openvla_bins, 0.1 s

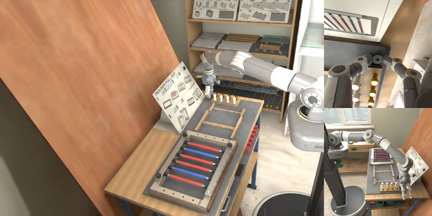R 330 -97 2088, 14 78 61, 36 -62 70, 21, tips 0 -24 176, 30 122 160, 0 21 178, -30 124 157. Base. Camera 2060, -12 -81 -58

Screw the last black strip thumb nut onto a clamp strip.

128 126 126 128 128 128 7 128 130 127 128 125 131 128 125 127 128 126 129 128 128 128
